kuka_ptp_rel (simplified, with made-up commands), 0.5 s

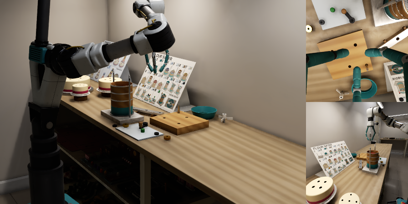R joints 128 56 -90 121 117 -102 27, 491 -222 275, 1 -1 -100, 75 66 0, 34, tips 0 -24 200, 20 12 200, -20 12 200. Torso joints 249. Base. Camera -807 -1790 674, 61 75 -26, 78 -63 0

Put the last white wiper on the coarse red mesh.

PTP_REL {A1 -0.07, A2 0.33, A3 -0.02, A4 -0.03, A5 -0.09, A6 -0.01, A7 -0.34}
GRIP(33.9)
SET_base({forward 0.1, left -3.0, turn_left -0.01})
